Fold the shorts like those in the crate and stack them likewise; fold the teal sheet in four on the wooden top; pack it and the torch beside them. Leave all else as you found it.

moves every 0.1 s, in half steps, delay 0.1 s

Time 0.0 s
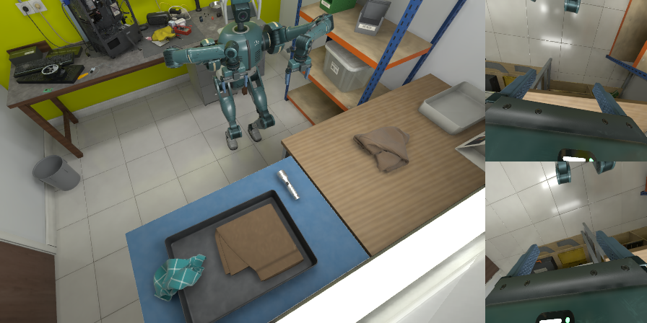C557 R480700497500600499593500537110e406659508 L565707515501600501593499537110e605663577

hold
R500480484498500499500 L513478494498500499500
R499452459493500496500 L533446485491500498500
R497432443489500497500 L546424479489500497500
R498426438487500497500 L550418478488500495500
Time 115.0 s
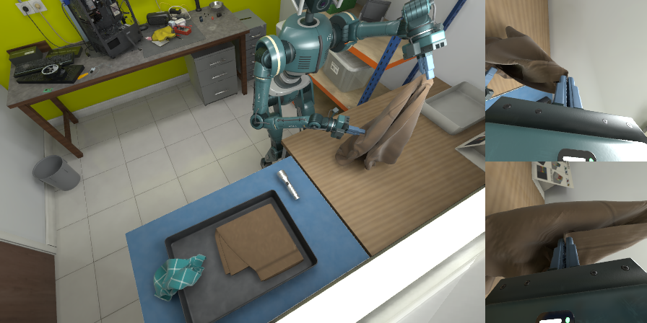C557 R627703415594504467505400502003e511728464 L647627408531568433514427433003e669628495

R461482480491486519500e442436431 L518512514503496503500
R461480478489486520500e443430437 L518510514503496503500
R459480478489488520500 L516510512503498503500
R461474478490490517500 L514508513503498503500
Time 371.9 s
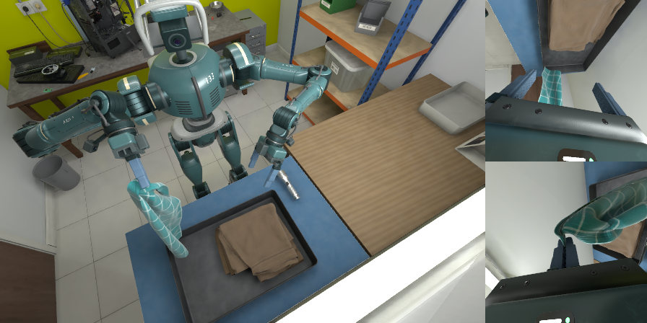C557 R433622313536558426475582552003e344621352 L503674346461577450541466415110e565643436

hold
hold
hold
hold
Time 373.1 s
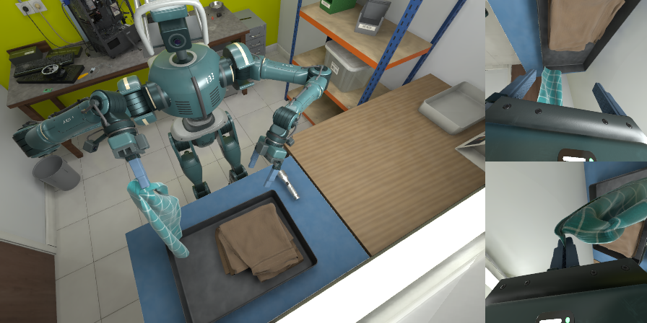C557 R433622313536558426475582552003e344621352 L503674346461577450541466415110e565643436

hold
hold
hold
hold
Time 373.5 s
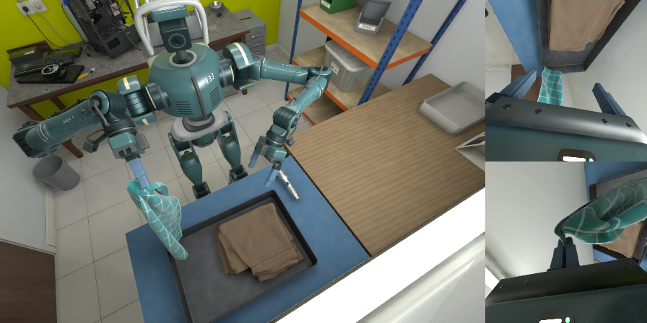C557 R433622313536558426475582552003e344621352 L503674346461577450541466415110e565643436

hold
hold
hold
hold
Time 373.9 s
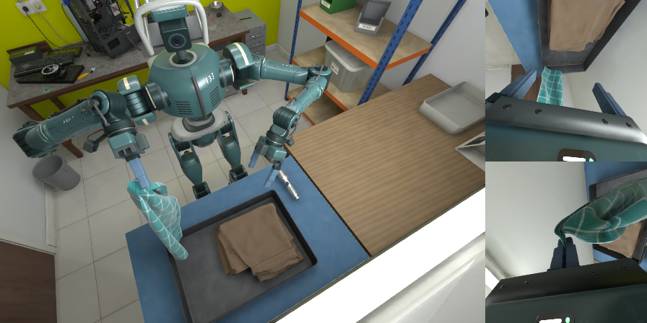C557 R433622313536558426475582552003e344621352 L503674346461577450541466415110e565643436

hold
hold
hold
hold
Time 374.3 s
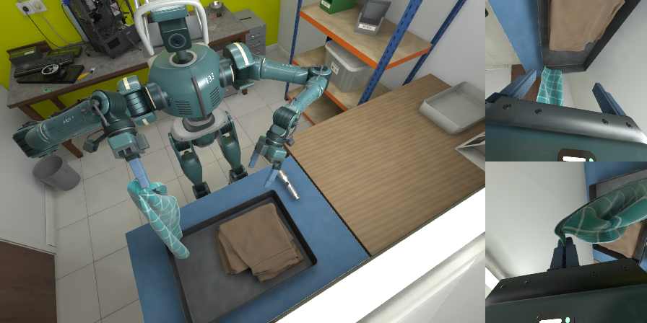C557 R433622313536558426475582552003e344621352 L503674346461577450541466415110e565643436

R511484509498500499500 L510506508498498494493
R519468518495500497500 L523510515499496488485
R525460522495500497500 L528512519498494486500
R525462522495500497500 L526512520498494484490
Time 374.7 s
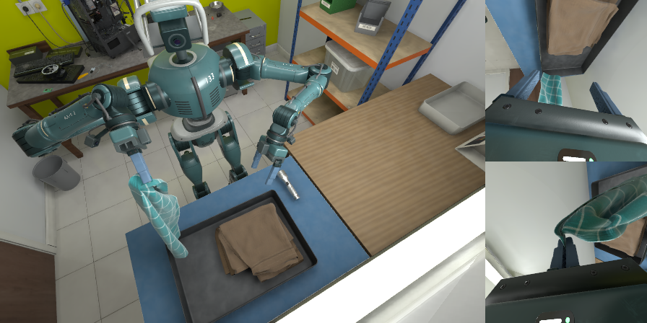C557 R435617316536556425476583550003e346619351 L506675348466579449540463416095e566642438

R525462522495500497500 L526512518500494484500
R527464522495500497500 L526510518500494485496
R533478528 L525510516499494488500
R539492537 L525510514499496490496
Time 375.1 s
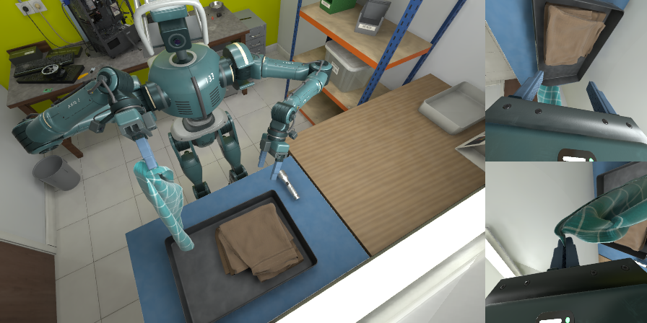C557 R441610321537553424477585548003e352614350 L512678352477582447540458418085e567642442

R540498541e538468496 L525510514500496492500
R540500541e541466499 L525512514500496492497
R540500541 L525512514500496492500
R542500540 L524510512500496492496
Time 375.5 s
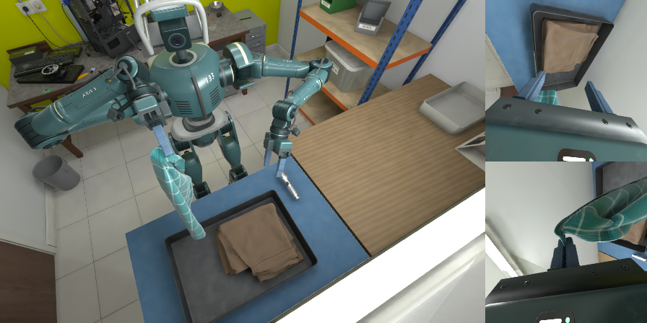C557 R450610329537553424477585548003e361607349 L517680355484583446539455420078e568642446

R542500540 L524510512502496491500
R542500540 L523510515502496491496
R542498540 L523508515500496492500
R542498540 L525508514500496492497
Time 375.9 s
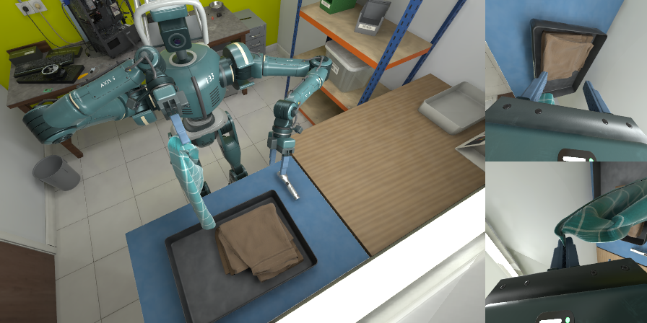C557 R459610338537553424477585548003e371601348 L522682358491584446538453421070e569642450

R542498540 L525510514500496492500
R539500537e547472514 L522510513500496492500
R523500525
L504502501499500498500
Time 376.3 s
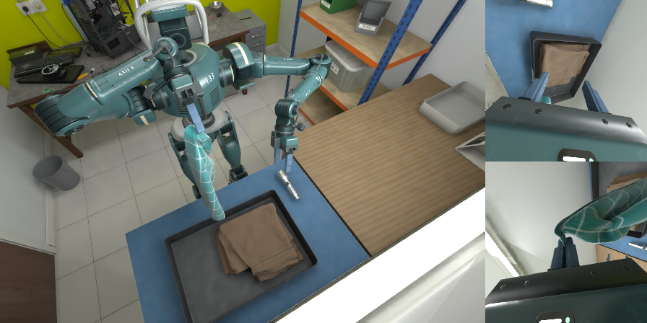C557 R468610347537553424477585548003e382596350 L527684361498584445538450422067e569642453

hold
hold
hold
hold
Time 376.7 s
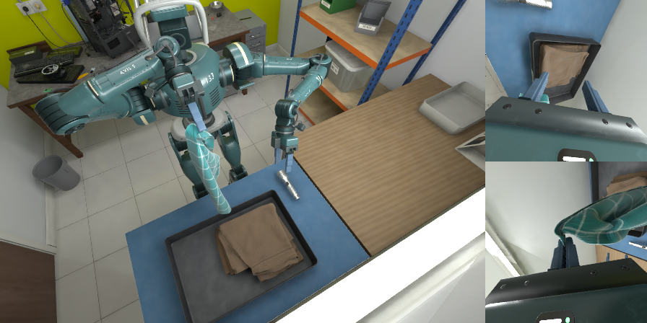C557 R468610347538553424477585548003e383595351 L527684360498584445537450422067e569642454

B500501500
B499504500
B497507500
B496511500
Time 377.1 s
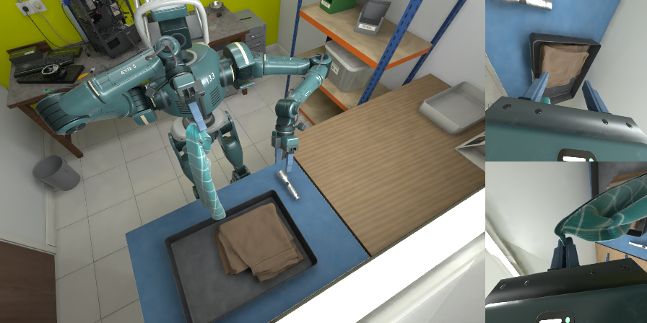C557 R468610347538553424477585548003e383595351 L528684361498584445537450422067e570642454

B496514500
B495516500
B494518500
B493521500
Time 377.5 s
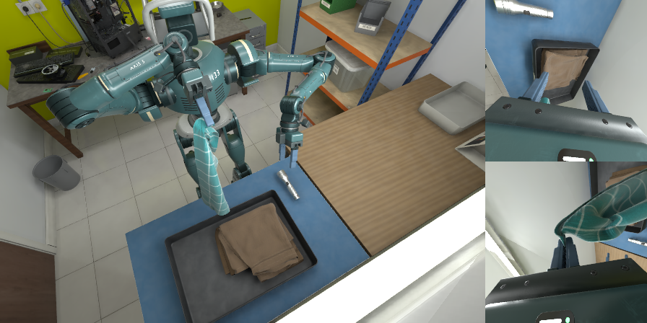C557 R473610352538553424477585548003e388595355 L532684365498584445537450422067e574642458

B492524499
B492527499
L501500502 B491529500
R502500499 B490531500
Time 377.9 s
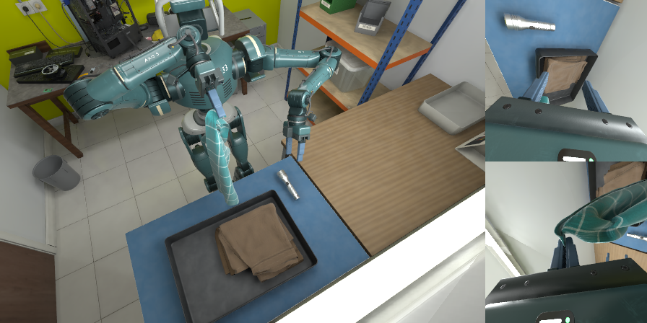C557 R481610360537553424477585548003e395595362 L540684373498584445537450422067e581642465

B489533500
B489534500
B489536500
B488537500
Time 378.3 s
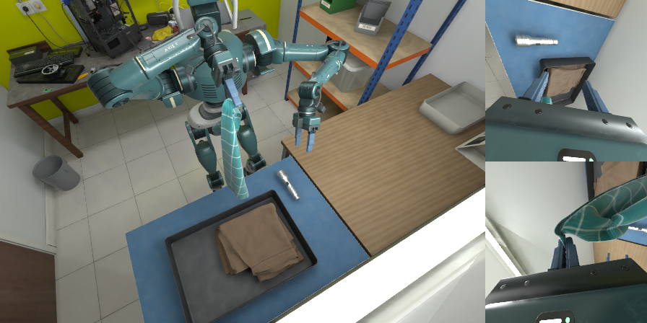C557 R492610370537553424477585548003e406595373 L551684384498584445537450422067e592642476

B488539499
B488540499
B487540500
B487540500
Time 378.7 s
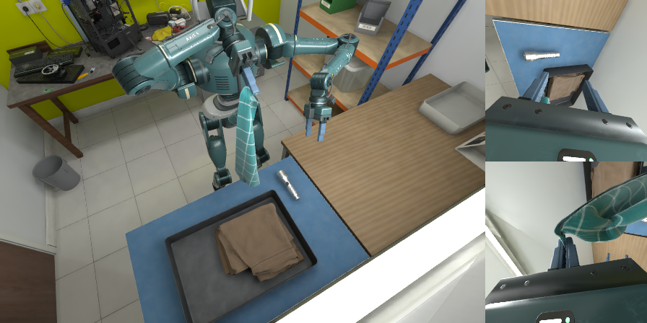C557 R505610382537553424477585548003e418595385 L564684396497584445537450422067e605642487

B487540500
B487540499
B487540500
B488539500
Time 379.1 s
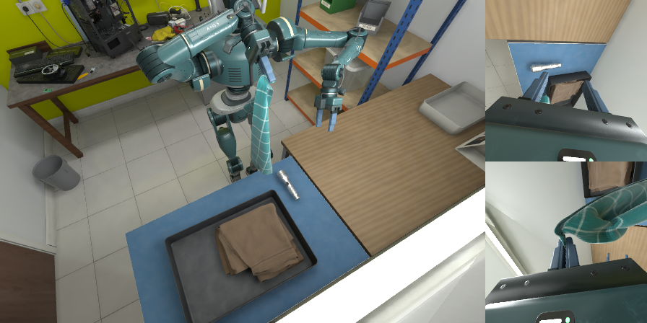C557 R517610395537553424477585548003e431595397 L577684408497584445537450422067e618642500

B488538500
B488537499
B488536499
B489535500
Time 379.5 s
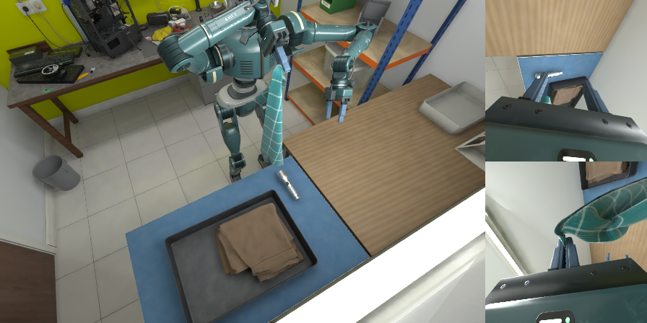C557 R530610406537553424477585548003e444595409 L589684420497584445537450422067e630642512

B490532500
B490531500
B491529500
B492527500
